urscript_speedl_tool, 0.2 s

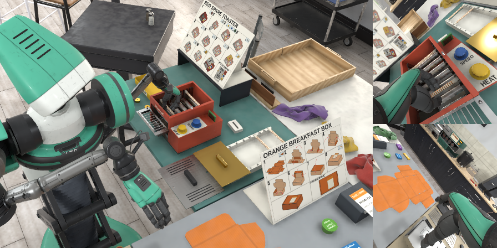R -59 951 668, 0 100 0, 82 0 -57, 96, tips 15 -12 123, 21 106 124, 4 106 125, -13 107 122, -28 104 102. L -26 1180 1376, -18 98 -12, -83 -21 -52, 21, tips 15 -29 124, 23 -65 125, 7 -64 126, -10 -40 66, -21 -39 59. Base. Camera 1320, 3 68 73, 100 -4 0

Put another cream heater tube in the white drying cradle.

speedl(in_tool([0.000, 0.000, 0.000, 0.00, 0.00, 0.00]), a=5) # right
rq_move(0) # right
set_thumb([0.000, 0.000, 0.000]) # right
set_index([0.000, 0.000, 0.000]) # right
set_middle([0.000, 0.000, 0.000]) # right
set_ring([0.000, 0.000, 0.000]) # right
set_little([0.000, 0.000, 0.000]) # right
speedl(in_tool([0.002, -0.003, 0.008, 0.00, 0.00, 0.00]), a=5) # left
rq_move(200) # left
set_thumb([0.000, 0.000, 0.000]) # left
set_index([0.000, 0.000, 0.000]) # left
set_middle([0.000, 0.000, 0.000]) # left
set_ring([0.000, 0.000, 0.000]) # left
set_little([0.000, 0.000, 0.000]) # left
set_base([0.000, 0.000, 0.00])
